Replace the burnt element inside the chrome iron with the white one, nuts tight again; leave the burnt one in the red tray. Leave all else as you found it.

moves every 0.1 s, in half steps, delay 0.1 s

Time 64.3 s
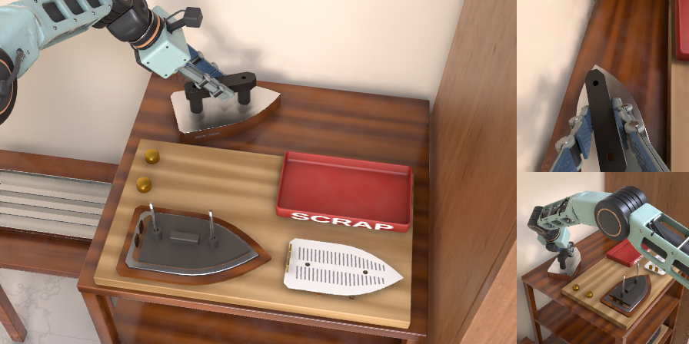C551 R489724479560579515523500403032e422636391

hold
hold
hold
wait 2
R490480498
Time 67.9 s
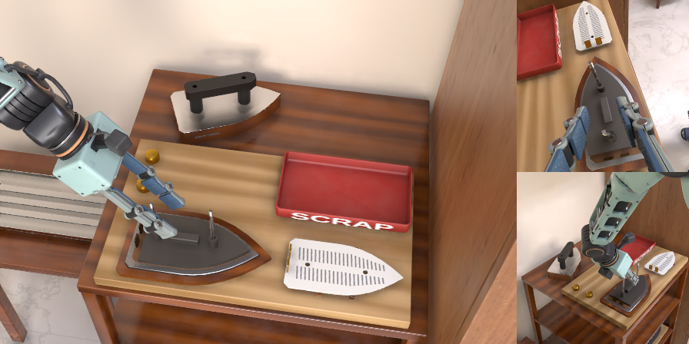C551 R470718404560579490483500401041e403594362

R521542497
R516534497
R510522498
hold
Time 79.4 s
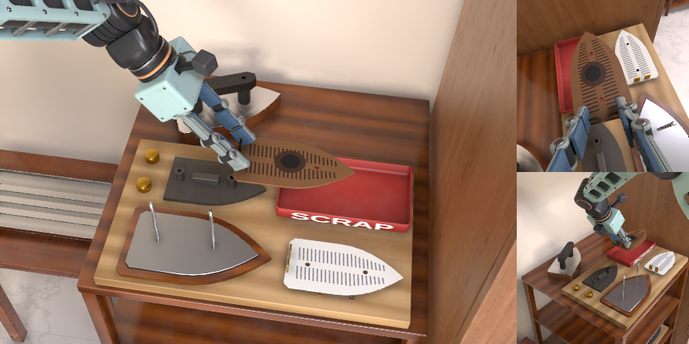C551 R500702424559580489482499402039e417599367

R579562535502496499500
R568568531
R552568523
R529558516
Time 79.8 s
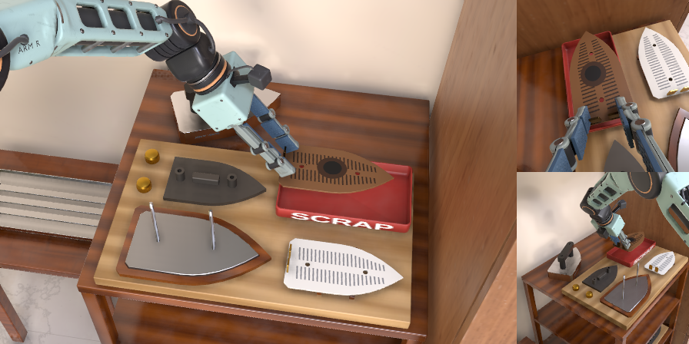C551 R516716431559580489483499401039e429613377

R510542509
R501520502
R500506500502500499500
hold
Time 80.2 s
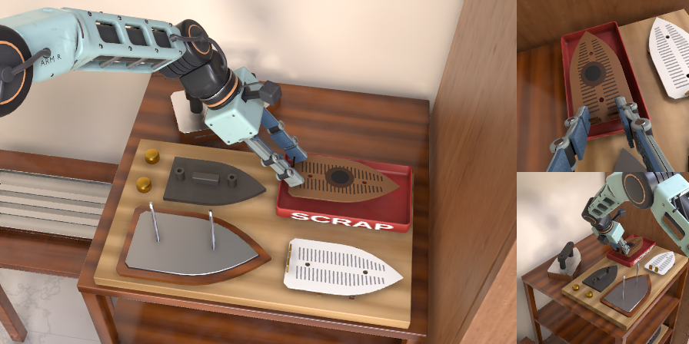C551 R519723432559580490484500401039e432620381

hold
R498516501
R498530501499502498500
R498538501
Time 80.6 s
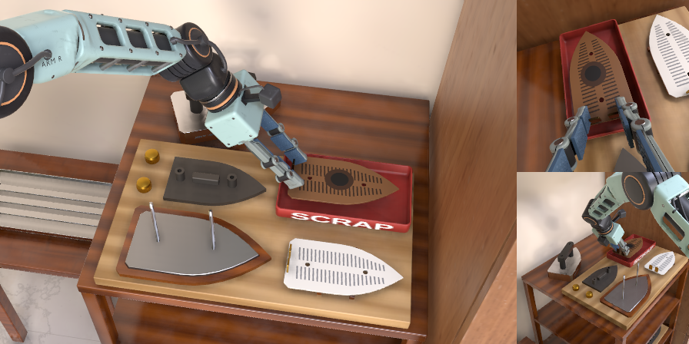C551 R519726432559580490483500401039e432621381

R499534503
R500524500
R500512500499500498519
hold
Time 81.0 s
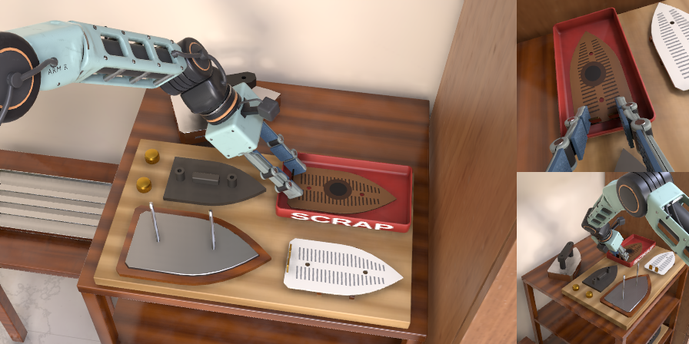C551 R519732432560579490483500402039e432625384

R500504500500500500500
hold
hold
hold
R490482502
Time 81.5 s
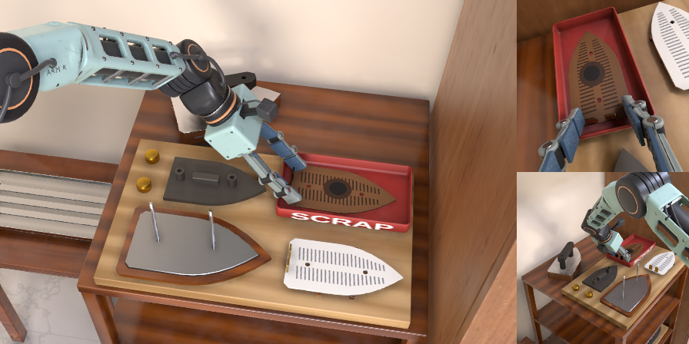C551 R519732432560579490483500401058e432626384

R483462501500500500505
R482456495
R489462481500500500517
R500468456499500498500
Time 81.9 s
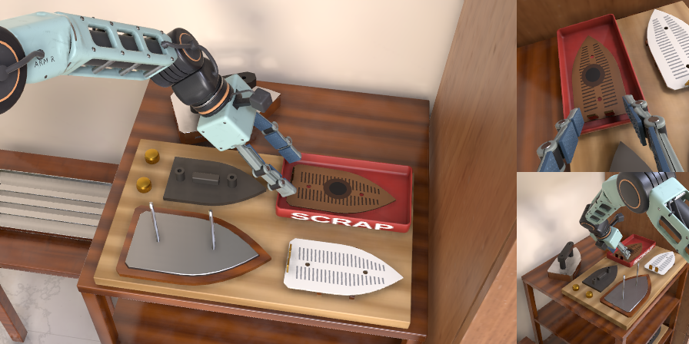C551 R516726432561579490483500401063e429621382

R511472430498500496520
R518478416
R523484409499502498522
R526490405498502496500
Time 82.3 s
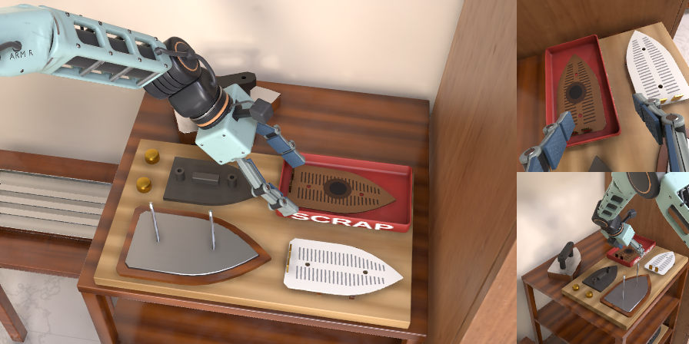C551 R518720418562578490483500401089e427611376

R528496409498500496517e488476483
R528502420498500496500
R526510434499502498508
R522516455499502498500
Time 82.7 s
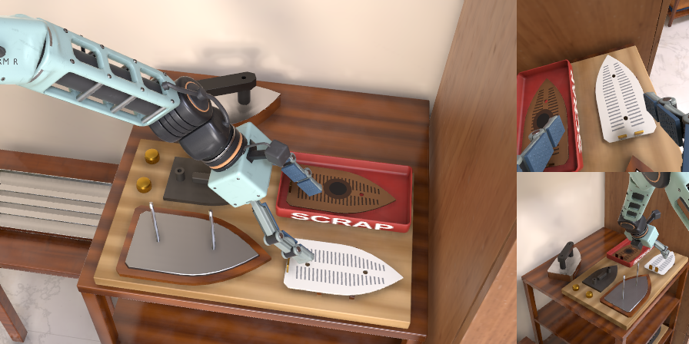C551 R524719399564576490483501401112e425605372

R516518476
R508512492
hold
hold
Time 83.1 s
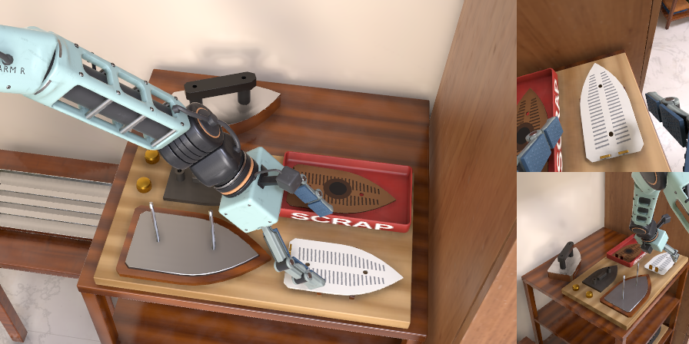C551 R527722392564576489482500402116e426607373

hold
hold
hold
R509518500500500500495
R519536498500500500492
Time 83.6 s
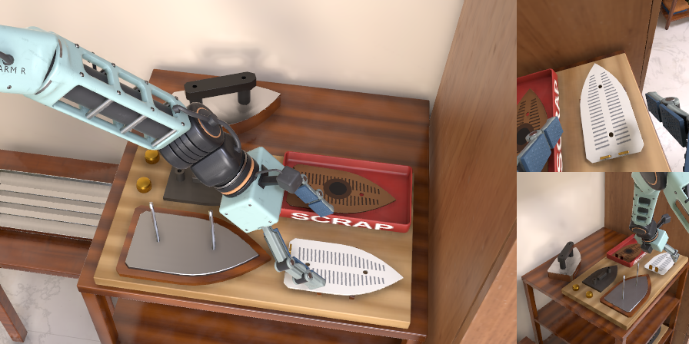C551 R527722392564576489482501402116e426607373

R524546496
R522542495
R516530497
R510520498
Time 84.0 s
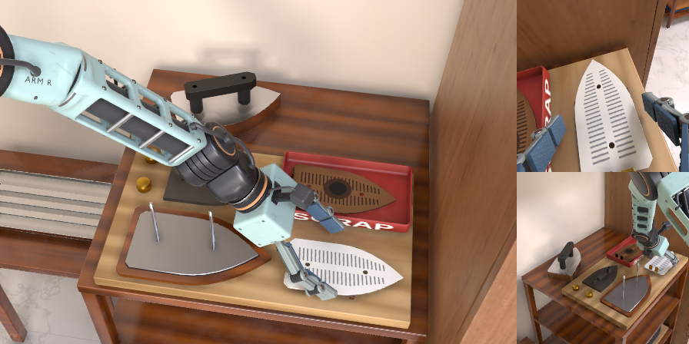C551 R532731392564576488482500402108e430614378

R504510498
hold
R500500500
R500500500500498500468
hold
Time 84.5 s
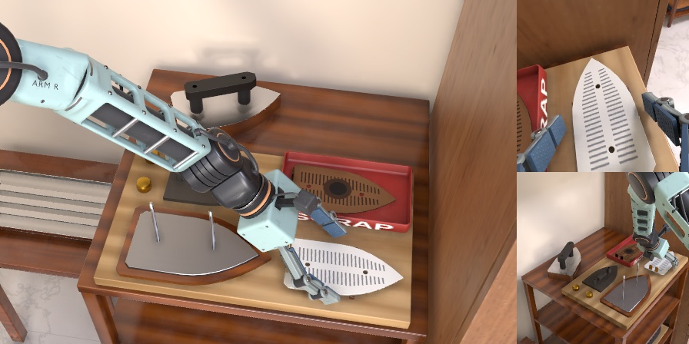C551 R533733391564576489482500402108e431617379

R500500500
hold
hold
hold
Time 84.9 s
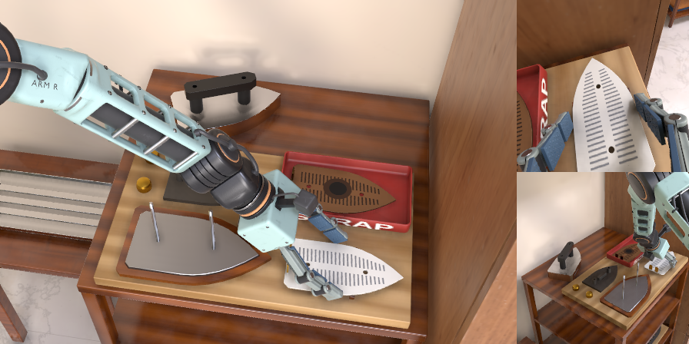C551 R533733391565576489483500401089e431616379

hold
hold
R498472501
R492442506
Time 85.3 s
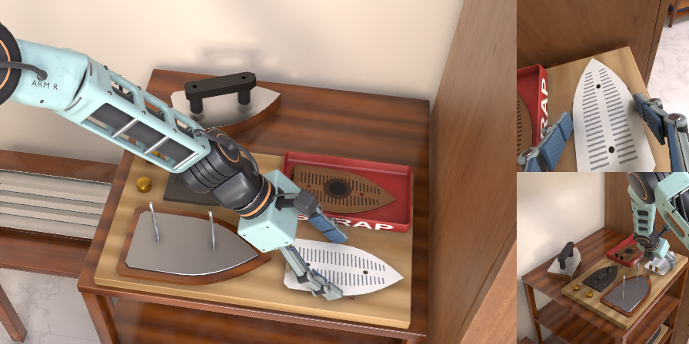C551 R533733391565576489483501401089e431616379

R472420517
R456416528
R441420539
R432428545
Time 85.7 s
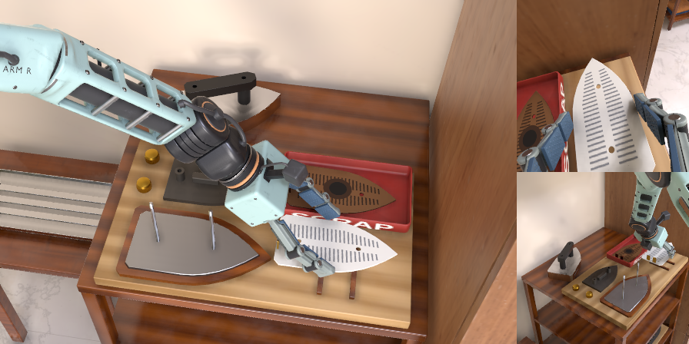C551 R527718395565576490483501401089e427604371

R425436548
R420442552
R415452555
R413464556
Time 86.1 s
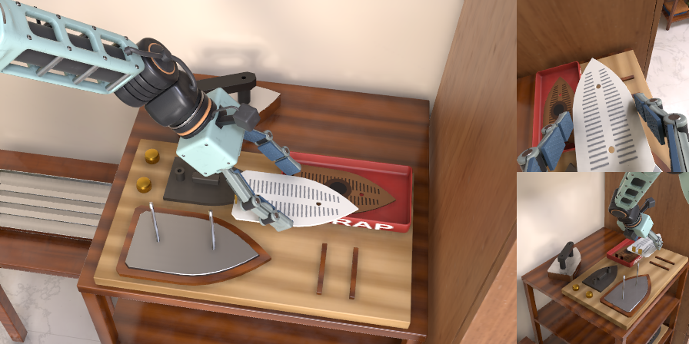C551 R511703405565576490483501401089e418596364

R408478558e454500505
R405494553
R409508536
R415514516
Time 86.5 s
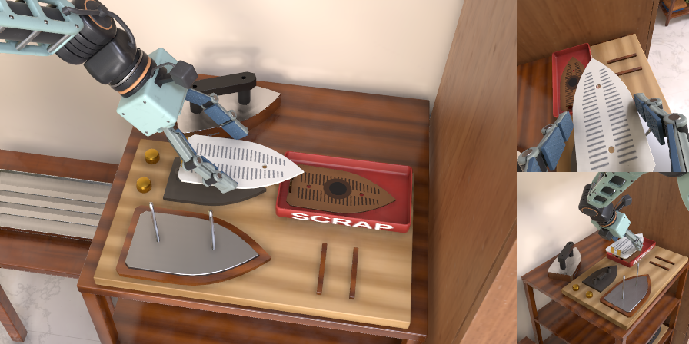C551 R491698417565576489483501401089e408595364

R438512499
R461510491
R482508493
hold
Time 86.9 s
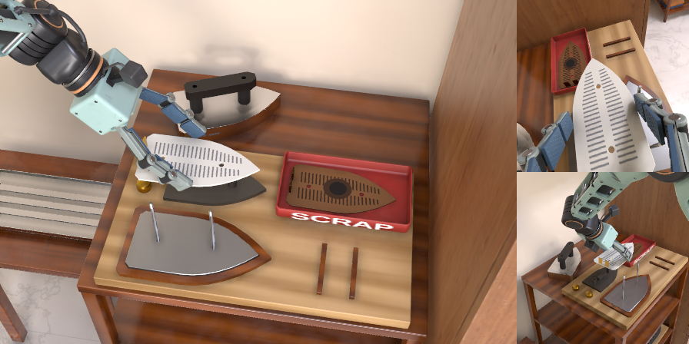C551 R477701419565575490483501401089e402594363

hold
hold
R495500474
R493500449
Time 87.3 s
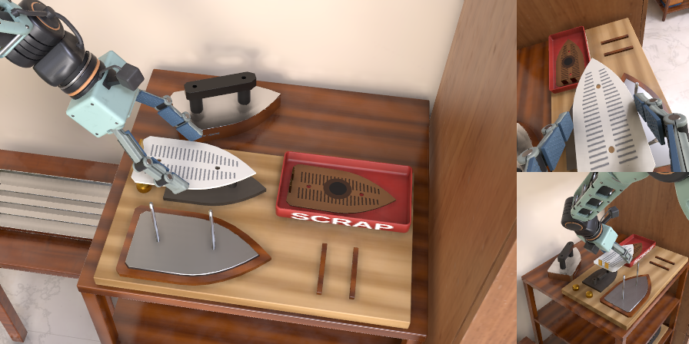C551 R477701418564576489483500401089e402595363

R490500437
R490506439
R492512458
R496518476
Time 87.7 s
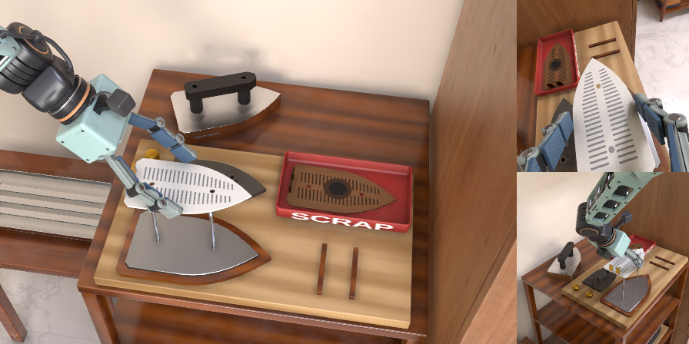C551 R474702406565576490484501401089e400589356

R499520492
R501520497
R500518500
R498516501
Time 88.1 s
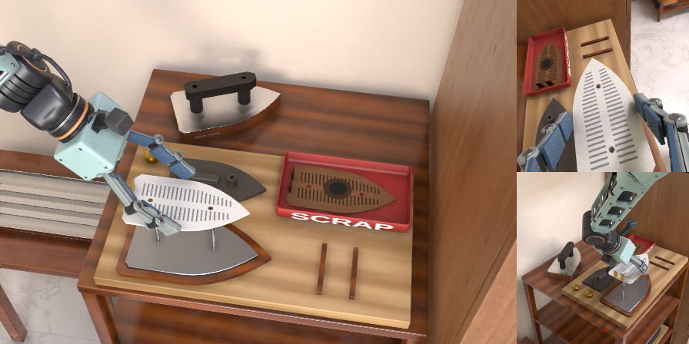C551 R474706403564576489483500401089e400590357

R500510500
R500504500
hold
hold
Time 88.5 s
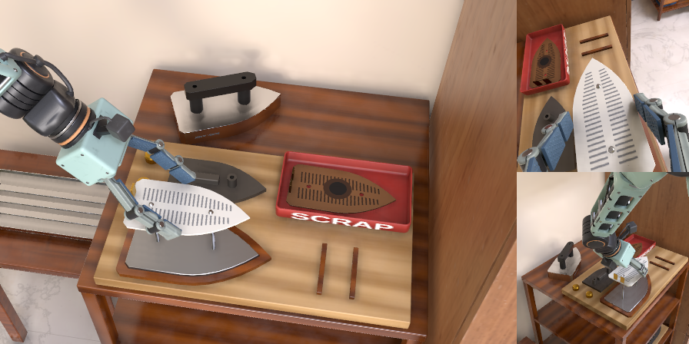C551 R474709403564576489483500401089e400591359

R500526500
R500552500
R500568500
R500570500
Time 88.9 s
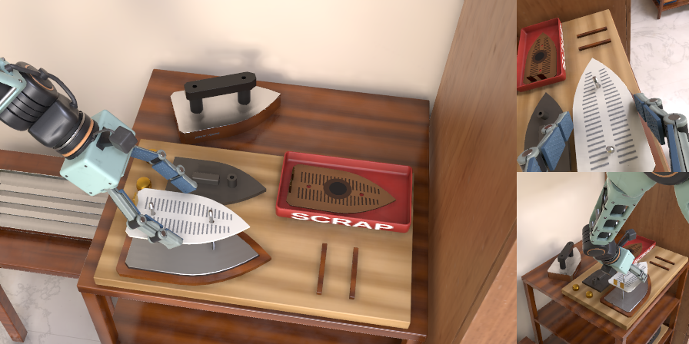C551 R474716403565576489483500401089e399594363

R500568500e482546547
R500562500
R498544501
R499524498500500500517
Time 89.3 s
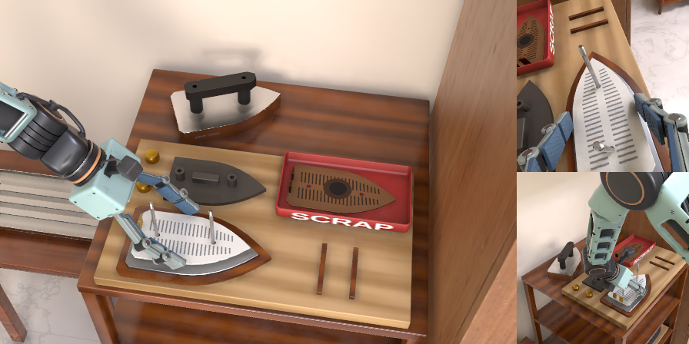C551 R474731403565576489483500401089e396604373

R499508498
R500502500
hold
hold
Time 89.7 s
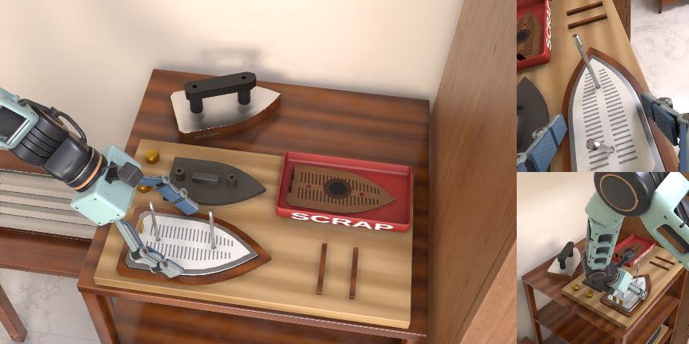C551 R474732403565575489483500401106e395607375

hold
R492482501
R482464504500500500496
R481454502
R486454502500500500488
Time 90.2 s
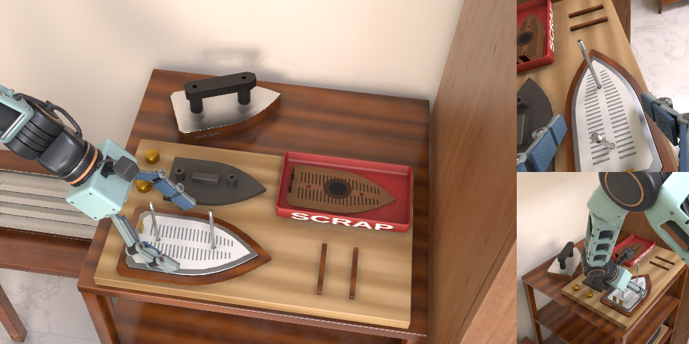C551 R472727404565576489483501401102e395602371

R487436510
R486416517500500500487
R488412527
R493422538498500501489
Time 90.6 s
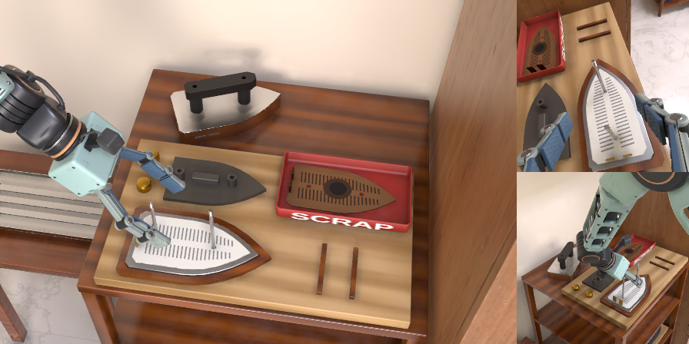C551 R469714406565576490483501401087e396595363

R501442556
R508464568500502500489
R512478578
R513486579499500498491
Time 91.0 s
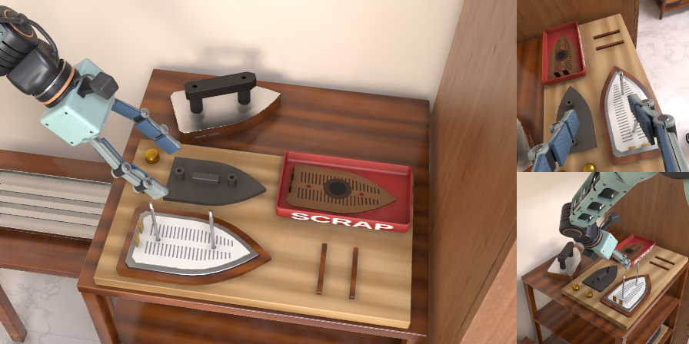C551 R469701417564576489483500401070e399593361

R513498569
R511514554502498499492
R515540539
R519564529502498499490
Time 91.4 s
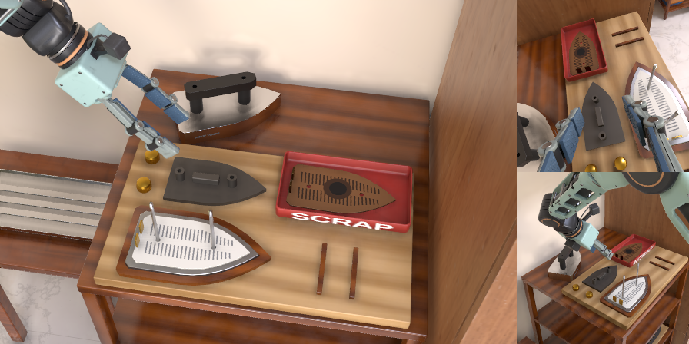C551 R472700432564576489483500401055e402600370

R519576518
R514572507500500500495e499540533
R510554502e497530523
R507536501e499518512
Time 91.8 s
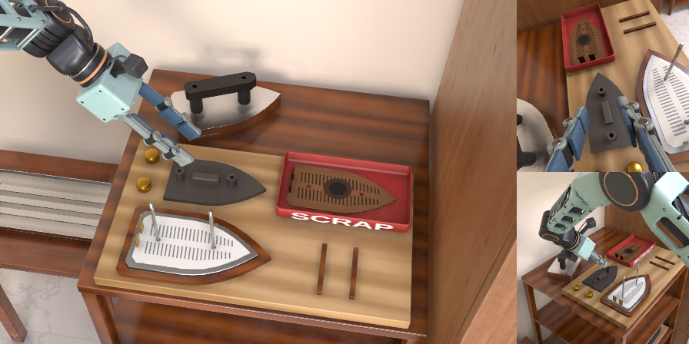C551 R476717436564576488483499402042e403612380

R504516498
hold
R500500500
hold
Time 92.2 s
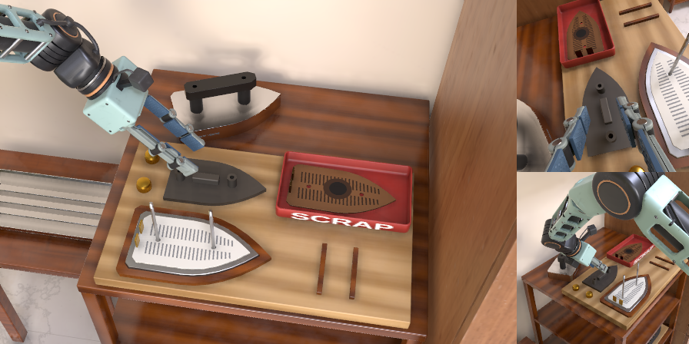C551 R476720436564576489483500401042e403613381

R502504499501500502496
R508518499
R518534496500500500492
R523544497
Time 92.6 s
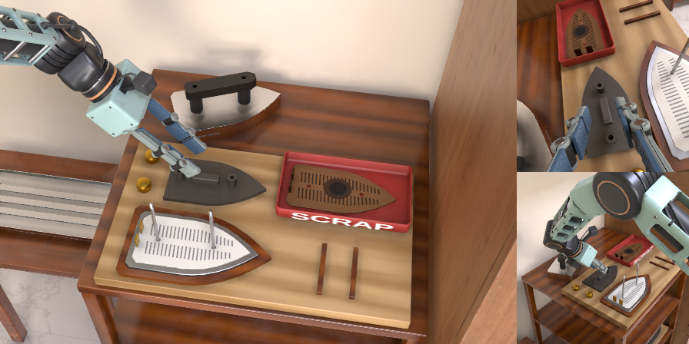C551 R478723436564576489483500401036e404614381

R523542497502500499500
R516532497
R510522498
R504508500
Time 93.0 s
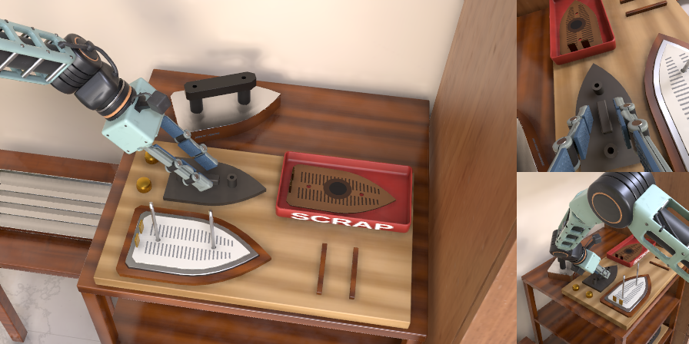C551 R482731435564576489483501401034e405619385

hold
R500500500
R500502500500500500466
hold
hold
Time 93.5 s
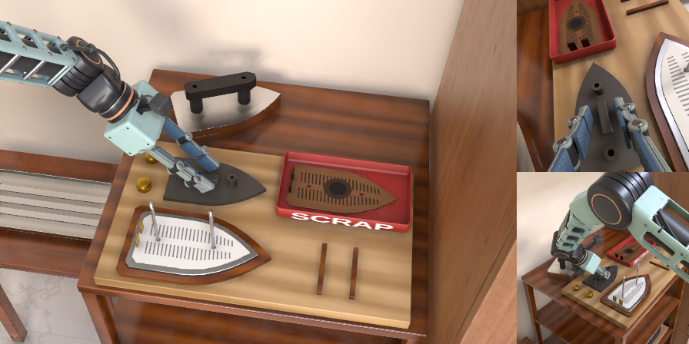C551 R482732435564576489483501401031e406620385

hold
hold
hold
hold
